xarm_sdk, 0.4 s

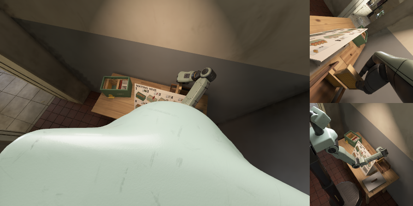R 630 -74 251, 39 -2 -92, 3 100 -1, 6, tips 19 38 149, 21 72 151, 8 54 76, -13 51 68. Base. Camera 88 14 966, 39 10 -91, 25 -97 0
arm.set_servo_cartesian([630.2, -73.8, 251.1, -179.7, 23.2, 178.7])
arm.set_gripper_position(46)
arm.move_thumb(19.2, 37.8, 148.6)
arm.move_index(21.1, 72.2, 150.5)
arm.move_middle(8.1, 54.0, 75.6)
arm.move_ring(-13.4, 51.2, 67.6)
base.move(0.0, 0.0, 0.0)

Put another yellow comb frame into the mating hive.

arm.set_servo_cartesian([629.9, 25.1, 265.4, -180.1, 22.6, 180.2])
arm.set_gripper_position(0)
arm.move_thumb(20.2, 46.1, 146.5)
arm.move_index(22.1, 64.2, 148.3)
arm.move_middle(8.1, 54.0, 76.1)
arm.move_ring(-13.4, 51.0, 67.4)
